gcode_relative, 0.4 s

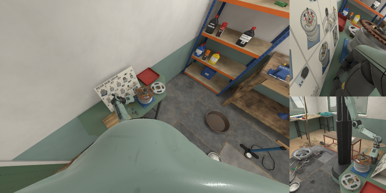R 634 135 13, 12 8 -99, 54 -84 0, 1, tips 23 42 129, 24 69 131, 8 54 75, -14 51 68. Base. Head -3 58. Camera 99 -4 973, 53 -3 -85, -5 -100 0

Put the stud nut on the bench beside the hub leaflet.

G91 G1 X0.6 Y-0.7 Z-8.0 A0.0 B0.0 C0.0 S0.5
M100 (thumb) -1.0 -4.0 2.1
M100 (index) -0.5 3.9 1.9
